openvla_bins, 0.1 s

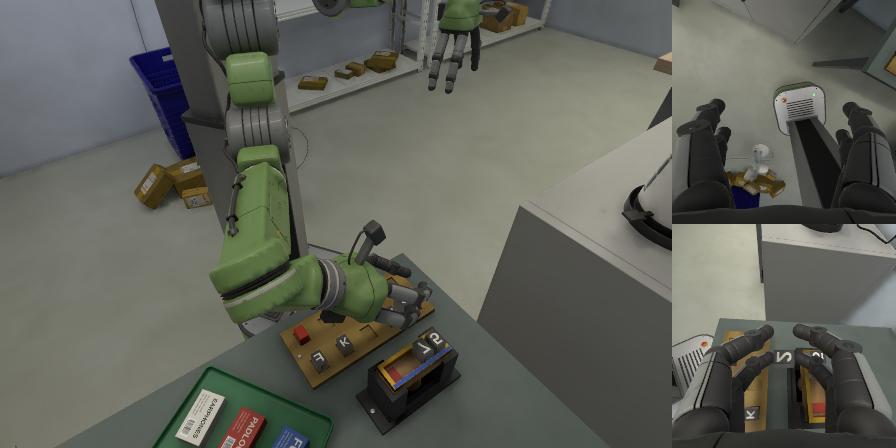R 103 96 570, 73 16 66, 54 46 -71, 20, tips 18 -18 146, 18 18 146, -18 19 147, -18 -20 147. L 256 -324 848, 6 77 63, -57 55 -62, 126, tips 18 74 147, 18 -74 147, -18 -74 147, -18 74 147. Base. Camera 1416, -5 -72 -69

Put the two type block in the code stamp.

129 138 120 126 129 127 42 128 128 128 128 128 128 128 127 128 128 128 128 128 128 128 128 128 128 255 128 128 128 128 128 128 128 128 128 128 128 128 128 128 128
